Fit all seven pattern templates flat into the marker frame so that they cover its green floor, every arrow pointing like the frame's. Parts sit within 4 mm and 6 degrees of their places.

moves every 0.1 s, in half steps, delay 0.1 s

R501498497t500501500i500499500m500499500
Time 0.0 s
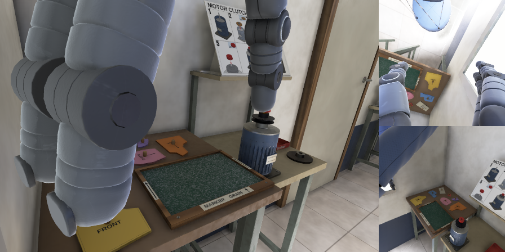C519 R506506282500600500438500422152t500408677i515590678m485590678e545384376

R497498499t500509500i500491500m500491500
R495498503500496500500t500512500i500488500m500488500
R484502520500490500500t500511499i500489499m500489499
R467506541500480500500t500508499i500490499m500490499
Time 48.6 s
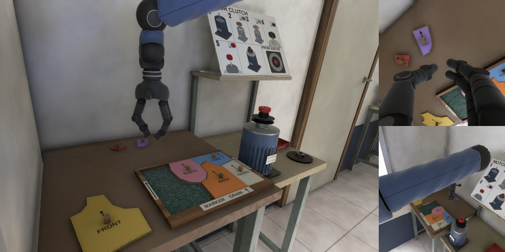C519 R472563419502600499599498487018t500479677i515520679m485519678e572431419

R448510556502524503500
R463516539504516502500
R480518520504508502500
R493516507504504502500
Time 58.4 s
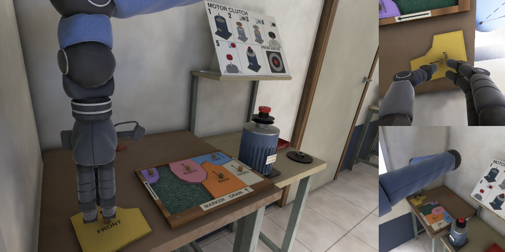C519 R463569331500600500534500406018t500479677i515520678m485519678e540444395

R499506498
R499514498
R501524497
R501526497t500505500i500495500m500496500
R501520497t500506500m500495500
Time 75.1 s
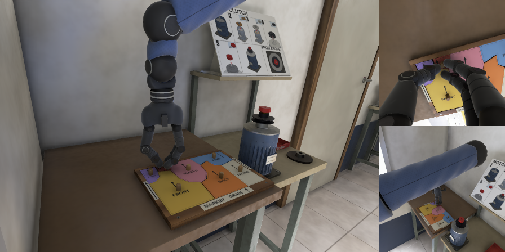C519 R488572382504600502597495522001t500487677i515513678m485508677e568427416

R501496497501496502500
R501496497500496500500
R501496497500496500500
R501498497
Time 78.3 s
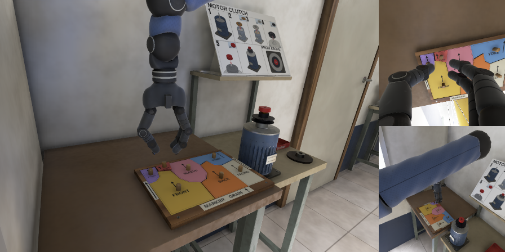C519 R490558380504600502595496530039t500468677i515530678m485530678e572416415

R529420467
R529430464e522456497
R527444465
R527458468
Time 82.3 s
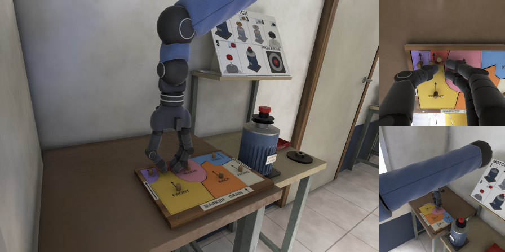C519 R492574380500600500588500547013t500482676i515517678m485517678e573426419

hold
hold
hold
R501488497
R499476496m500501499
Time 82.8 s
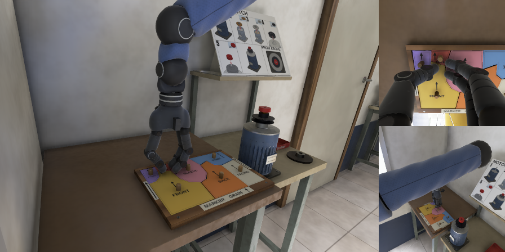C519 R492574379500600500588500547013t500482676i515517678m485517678e572426418

R499462496
R504450495t500495500i500505500m500504500
R508434490t500487500i500513500m500513500
R512422485t500480500i500521500m500520500e521450498
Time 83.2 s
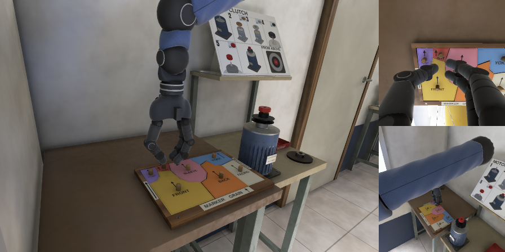C519 R492565379499600500588501547017t500479676i515519678m485519678e574422419

R518414476t500481500i500519500m500519500
R524414470t500488500
R526422466
R530432466
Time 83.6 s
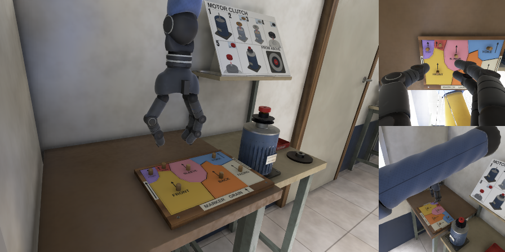C519 R496548374499600500588501547058t500459677i515539678m485539678e580410418

R529444467e519464497
R527456468
R520470475
R514484481
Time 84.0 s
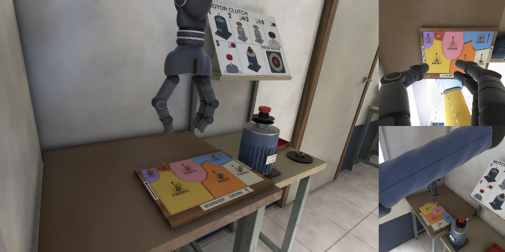C519 R502537368499600500588501547059t500458677i515540678m485540678e585402418

R507492488
hold
hold
hold
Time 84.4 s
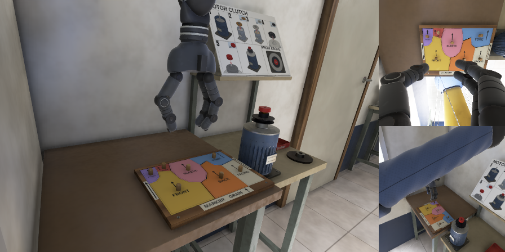C519 R503536366500600500588500547059t500458677i515540678m485540678e585401417

hold
hold
hold
hold
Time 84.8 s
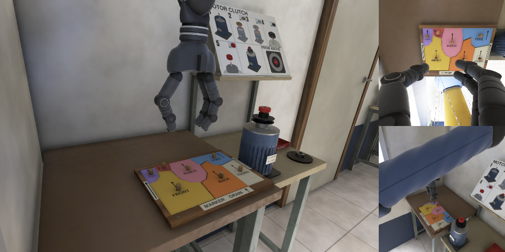C519 R503536366500600500588500547059t500458677i515540678m485540678e585401417

hold
hold
hold
hold
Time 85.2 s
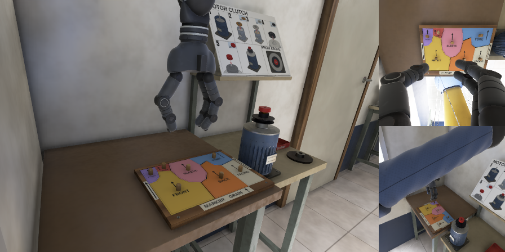C519 R503536366500600500588500547059t500458677i515540678m485540678e585401417

done
